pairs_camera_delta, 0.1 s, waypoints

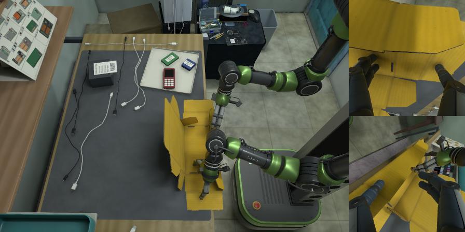R 179 40 1141, -23 97 9, -18 5 -98, 73, tips 0 -58 145, 12 32 147, -12 32 147. L 104 263 1088, -22 49 84, 9 87 -49, 121, tips 0 70 145, 12 -69 146, -12 -67 146. Base. Camera 1890, -1 -51 -86

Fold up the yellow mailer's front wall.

R: position x=+23 y=-12 z=+7 rotation rx=-7.3 ry=-4.2 rz=-1.3 grip=+1 thumb thumb_x=+0 thumb_y=+1 thumb_z=+0 index index_x=+0 index_y=+0 index_z=+0 middle middle_x=+0 middle_y=+0 middle_z=+0 | L: position x=+4 y=+11 z=+15 rotation rx=-1.3 ry=-0.4 rz=+0.1 grip=-15 thumb thumb_x=+0 thumb_y=-13 thumb_z=+4 index index_x=+0 index_y=+36 index_z=+4 middle middle_x=+0 middle_y=+0 middle_z=+1 | base forward=-1 left=+0 turn_left=+0.0
